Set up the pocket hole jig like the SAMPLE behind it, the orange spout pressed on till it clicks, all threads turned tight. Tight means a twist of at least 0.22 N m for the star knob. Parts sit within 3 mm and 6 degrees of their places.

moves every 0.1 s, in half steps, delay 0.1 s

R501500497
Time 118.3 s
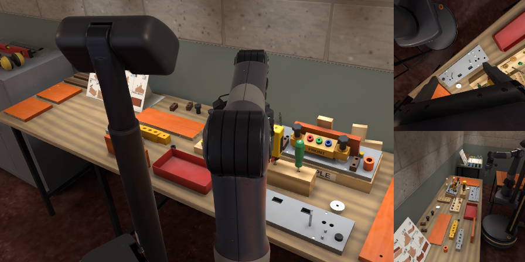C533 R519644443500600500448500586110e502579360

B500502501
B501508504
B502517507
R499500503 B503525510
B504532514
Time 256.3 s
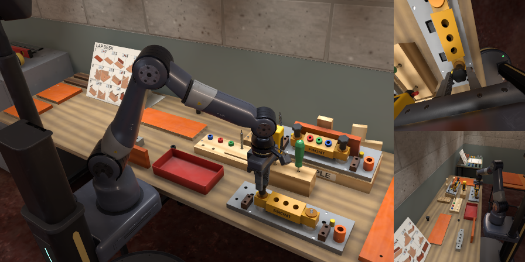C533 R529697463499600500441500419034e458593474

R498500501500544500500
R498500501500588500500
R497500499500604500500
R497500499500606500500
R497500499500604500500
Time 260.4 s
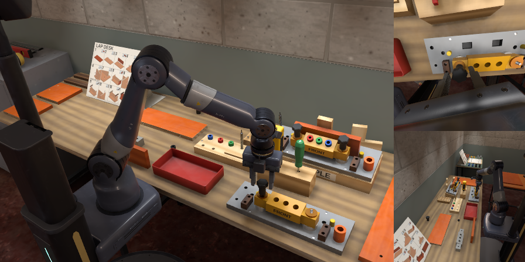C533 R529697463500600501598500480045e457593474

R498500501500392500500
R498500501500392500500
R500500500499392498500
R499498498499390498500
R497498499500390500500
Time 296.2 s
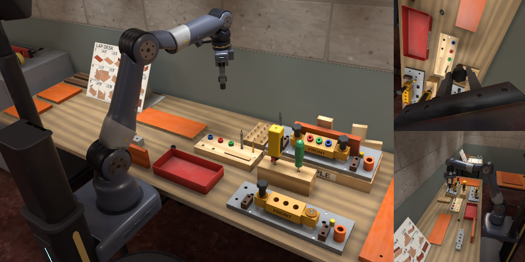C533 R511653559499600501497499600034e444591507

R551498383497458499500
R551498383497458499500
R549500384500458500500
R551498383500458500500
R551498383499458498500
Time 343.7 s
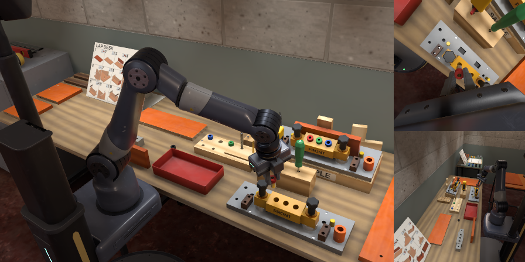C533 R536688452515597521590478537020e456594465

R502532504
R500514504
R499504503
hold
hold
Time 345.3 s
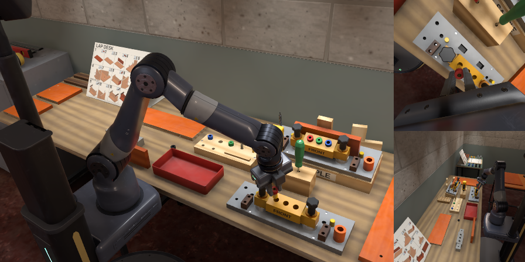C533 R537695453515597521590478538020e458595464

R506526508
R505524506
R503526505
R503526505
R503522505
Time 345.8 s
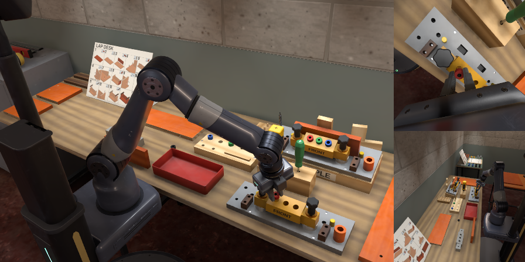C533 R538703455515597521590478538020e462598464

R502516504
R502512504
R501508502
hold
hold
hold
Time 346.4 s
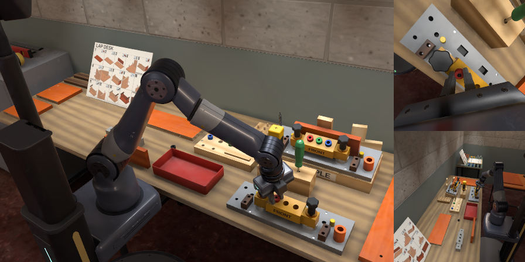C533 R539706455515597521590478538020e464599464

hold
hold
R500500500
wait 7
R500500500500500500510
hold
hold
R498498501
R498494501
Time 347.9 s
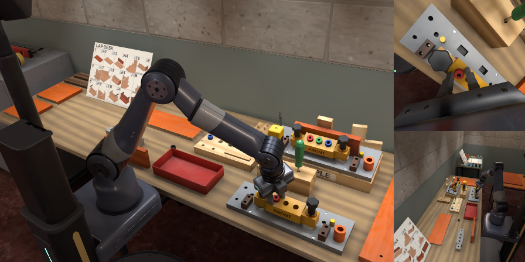C533 R539706455515597521590478538030e464600464

R495478498
R493456495500498500504
R494424501497496499500
R491406518494494501500
R481424555492490502500
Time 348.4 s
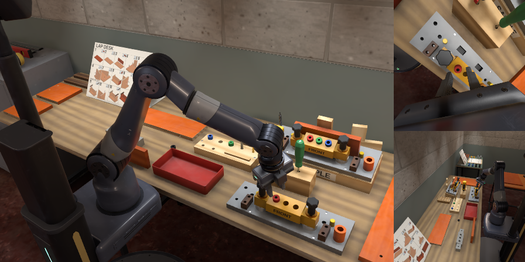C533 R537691456515597519589479541034e457594467

R471456589492488502500
R466480607490488503500
R464494615489486501500
R464500615489484501500
R462500616489484501500
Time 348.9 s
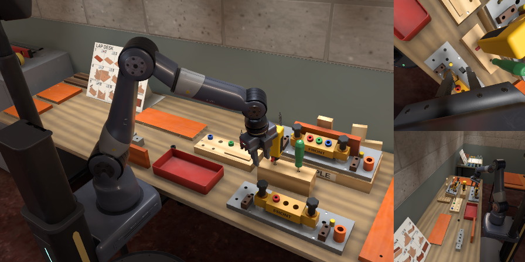C533 R529685485511599511583485554034e447588480

R463500617489484501500
R463500613488484499500
R464500615488482499500
R464498615488482499500
R465500616488484499500
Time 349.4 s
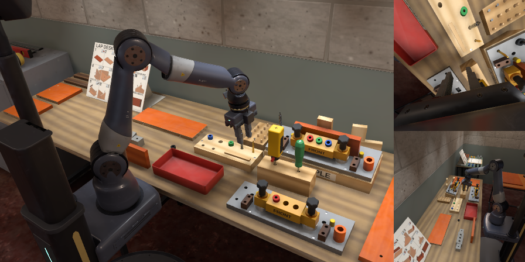C533 R520685517511599501573492568034e442586492

R465500616490484498500
R465500616490484498500
R466510607492486497500
R477550579493488499500
R486584547493490499500
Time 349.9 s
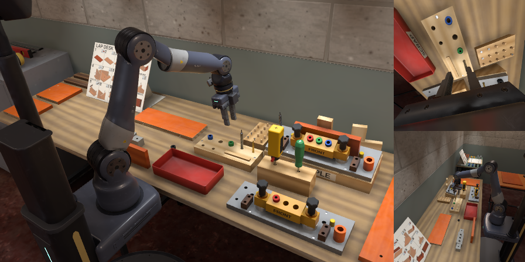C533 R511690546513599492562498578034e444590507

R495588521495492498500
R498574505497494499500
R500550500
R501528497502498499500
R501510497
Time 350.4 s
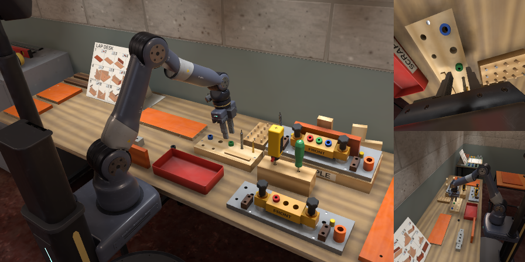C533 R511707549514599490559500581034e450596514

hold
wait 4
R498498496
hold
R501500497
hold
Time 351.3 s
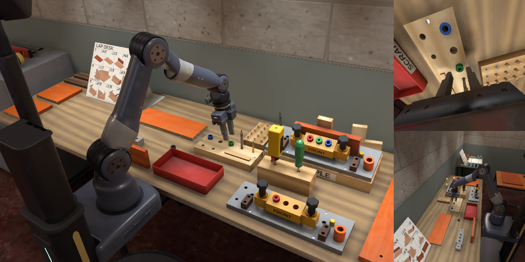C533 R511707549514599490558500581034e450596514

hold
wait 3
R499506498
R501514497
R503520496
R503520496498502501500
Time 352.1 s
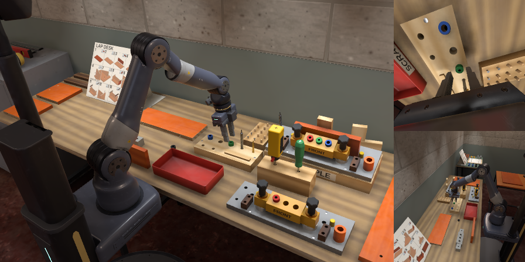C533 R511710548514599490559500581034e452597514

R503518496
R501516497500500500497
R501514497
R501510497
R501506497
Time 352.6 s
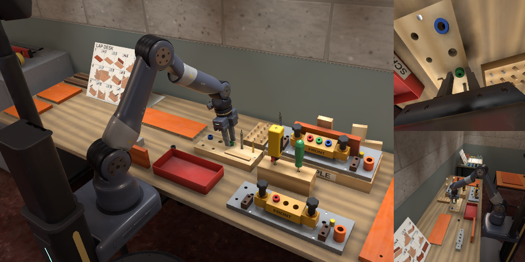C533 R512715548513599489559501581031e454599516

R501506497
hold
hold
R500498500500500500484
hold
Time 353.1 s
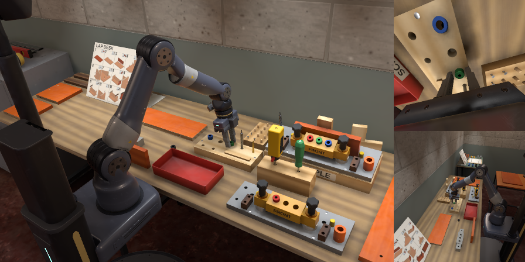C533 R512715548513599489559501581029e455600516

hold
hold
hold
R497500499500500500492
hold
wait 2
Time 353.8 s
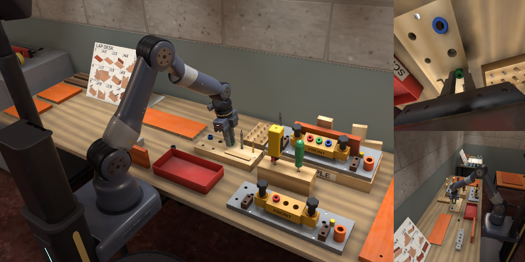C533 R512715548514599489559501581020e454600516

R499486498
R499472498
R499452498
R501434497
R501408493501500497500
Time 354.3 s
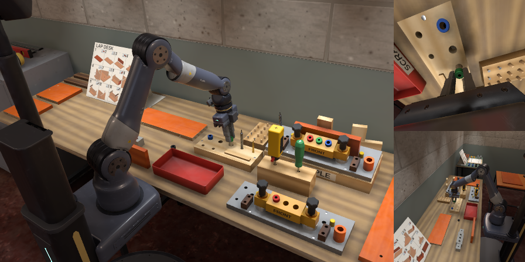C533 R512706548513599490559501581020e451596513

R504388485503500496500
R509380469505500497500
R515388454504500498500
R520398434505500497500
R526416418504500496500
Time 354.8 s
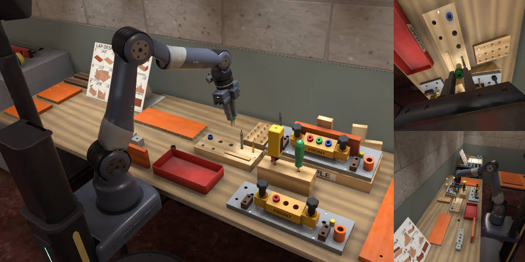C533 R515676538516598494559495581020e439586499

R532434403504500496500
R534450395504500496500
R537464387506500495500
R535476384506500495500
R535488384504500496500
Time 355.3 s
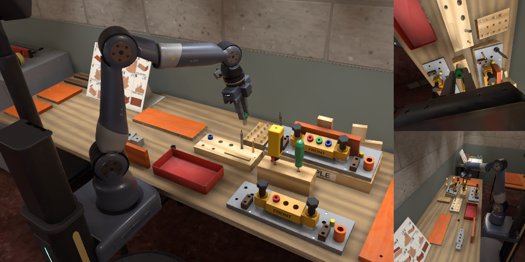C533 R524663508521598500558488580020e433583487

R537496383504502496500
R540502384504502496500
R539508382504500496500
R536516385504500496500
R537524387506500495500
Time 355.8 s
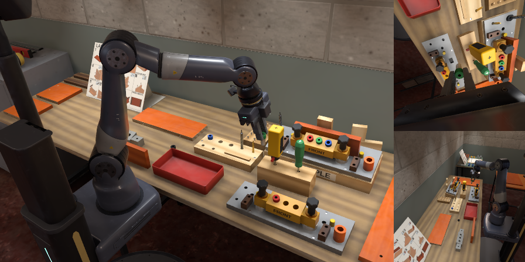C533 R534664476525597505558481579020e438584479

R536538390504500496500
R533552396504500496500
R527574412504500496500
R520588434503502496500
R512586462
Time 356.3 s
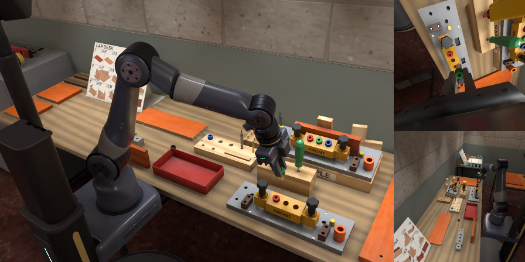C533 R542681450528595510557475578020e451591468

R505572484501500497500
R502552499
R502528504500500500500
R500512504
hold
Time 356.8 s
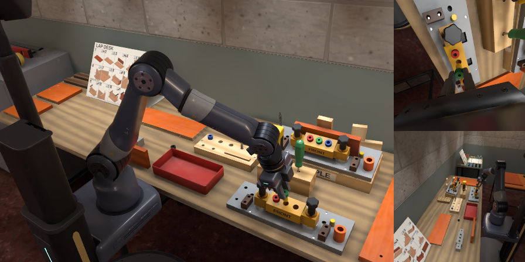C533 R543694448529595510557475578020e457594465

hold
hold
hold
hold
R499500503
hold
hold
R498498501
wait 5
R503510501
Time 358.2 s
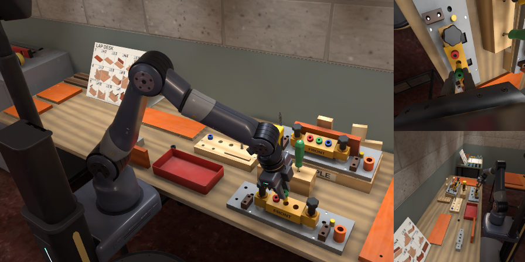C533 R543694448529595510557475578020e457594466

R504522503501500502500
R504526504
R503524505
R504524507
R504528507
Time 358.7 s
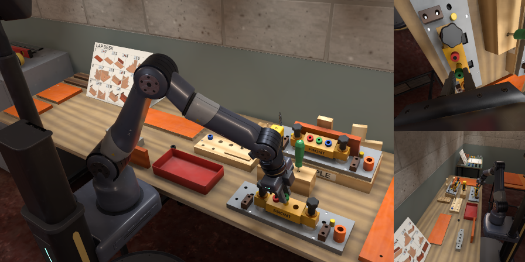C533 R544700449528595510557475578020e461597465

R503524505
R502516504
R502510504
R499508503
hold
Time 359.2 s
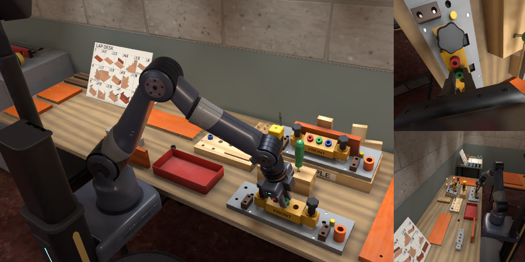C533 R545705450528595510557475578020e463599465

R498502501
hold
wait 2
R498502501501500502510
hold
R500500500
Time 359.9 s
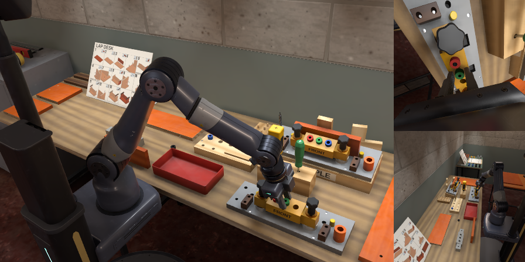C533 R545706451528596511558475578030e463599465

hold
R496488500
R490468498
R484446508500500500504
R479424529499498503500
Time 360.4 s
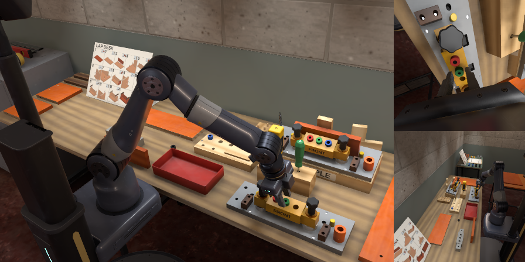C533 R543699451528595511558475578033e459596466

R469426558497498504500
R458448586498500505500
R449474604499500507500
R448488609497500508500
R447496608496500506500
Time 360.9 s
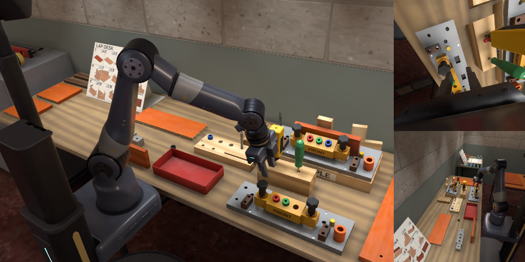C533 R532687475522597509558480579034e446587477

R447500608497498508500
R446500610497498508500
R448500609497500508500
R448500609498500510500
R448502609498498510500
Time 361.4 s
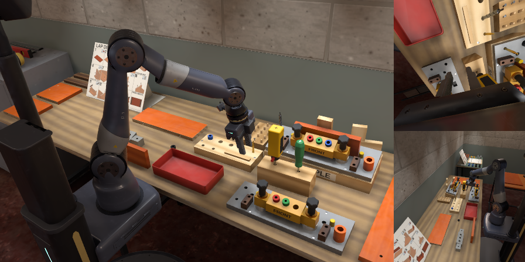C533 R520687502516599506559486579034e439585485

R447502608498498510500
R446500610498500510500
R448498609497500508500
R446500610497498508500
R448504609499498507500
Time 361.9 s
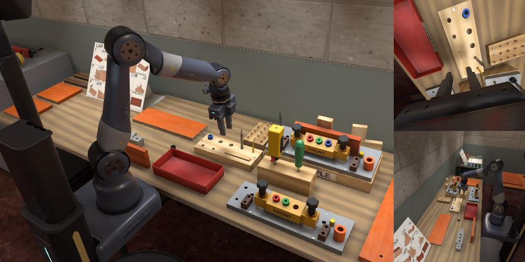C533 R504687535507600502559494580034e437585497

R449512608500500509500
R453530598499500507500
R457556589499500507500
R470568565498500505500
R485570537500498504500
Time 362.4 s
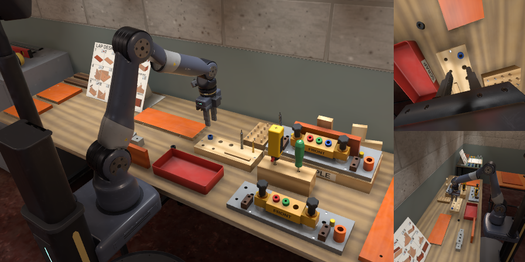C533 R493698561501600500560500580034e441591512

R493556513
R498536501
R499520498
hold
R499500498
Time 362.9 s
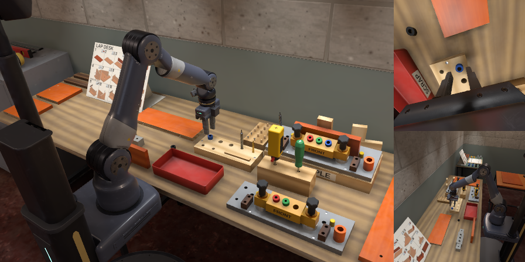C533 R492708563500600500559500581034e445595516

hold
hold
hold
hold
R501500497
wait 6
R501506497
R499514498
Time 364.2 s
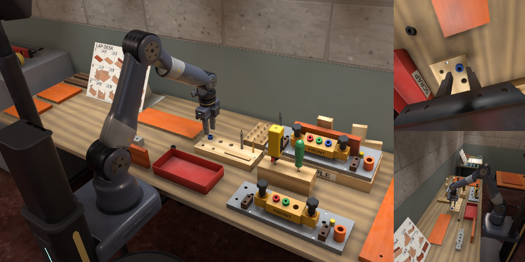C533 R492708562500600500559500581034e445595517

R500520500
R500520500498500501500
R499518498
R499516498500500500497
R499514498
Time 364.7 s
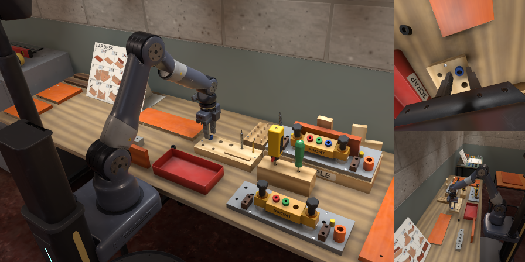C533 R492714563500600500559501581033e447597519

R500510500
R499508498
R499506498
hold
hold
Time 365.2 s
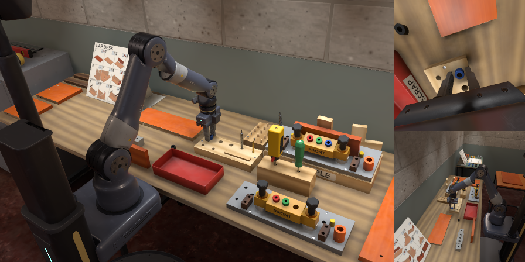C533 R492716563500600500559500581031e448598520

R499498498500500500484
hold
hold
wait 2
R502500499500500500492
hold
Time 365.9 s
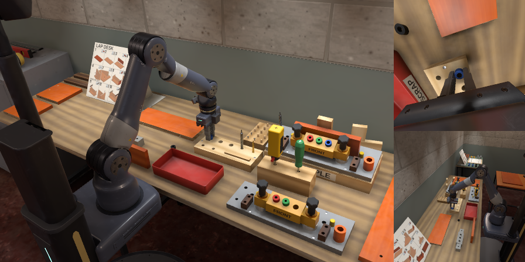C533 R492716563500600500559501581020e448598520

hold
R499500498
R499496498
R499486498
R499472498
R499454498
R502436495
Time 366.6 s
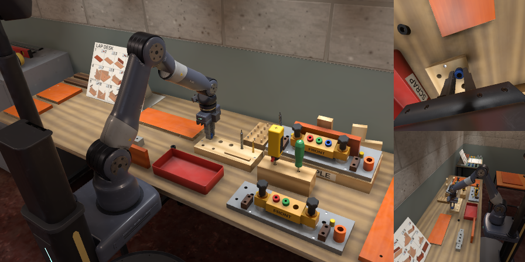C533 R492712562500600499559501581020e446596518

R511418477502500499500
R523406453504500498500
R535422427504500498500
R544442406505500497500
R552462395504500496500
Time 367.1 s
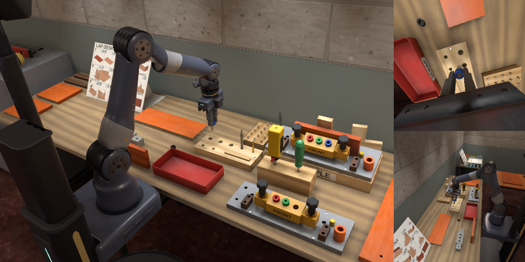C533 R498691550501600503559497581020e439587503

R553472392504500496500
R555480392504500496500
R554486390504500496500
R554492390504502496500
R554494390504502496500
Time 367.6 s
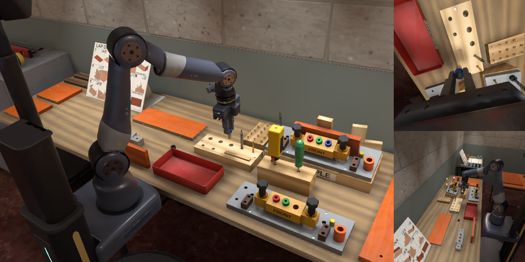C533 R512685520505600508559491580020e439585490

R555496392504500496500
R555498392506500495500
R555500392506500495500
R555502392506500495500
R555502392504500496500
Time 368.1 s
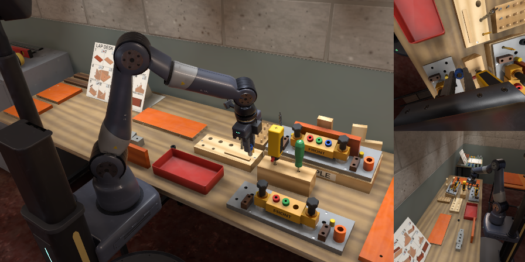C533 R527684490509599514558483579020e447588480

R555504392504500496500
R554506390504500494500
R552508391504500496500
R552510395503502496500
R550518399503502496500
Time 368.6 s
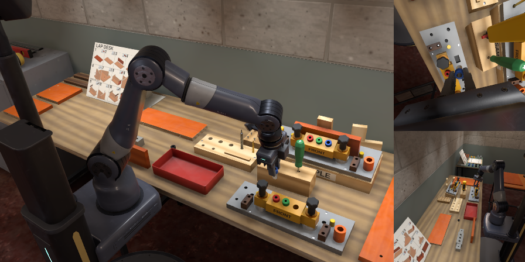C533 R542686459513597519558477578020e460596467

R540526419
R528530445501500497500
R514528475
R506522495
R500512504
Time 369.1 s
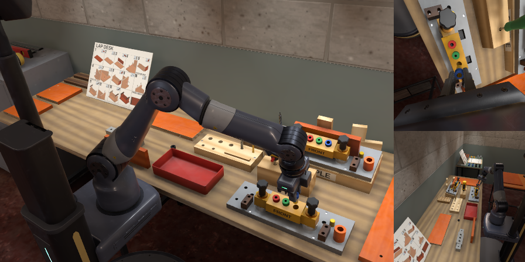C533 R550693443515597521558474578020e468604459

hold
hold
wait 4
R499498503
hold
hold
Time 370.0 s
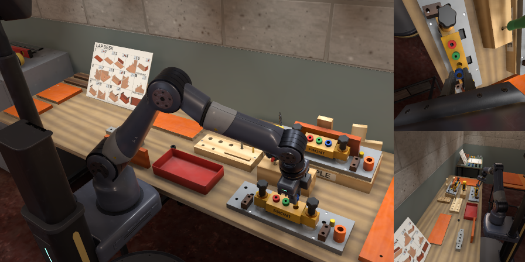C533 R550694444515597521558475578020e468604459

hold
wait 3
R499512503
R500524504501498502500
R503526505
R503522505
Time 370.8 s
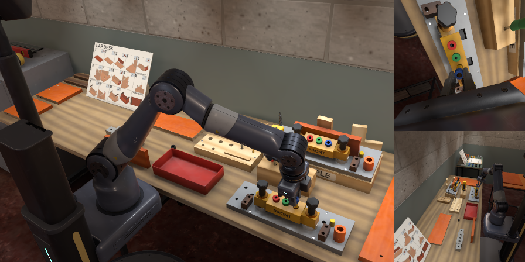C533 R550698444514597521557475578020e470606459

R504524507
R504526507
R503522505
R500516504
R500512504
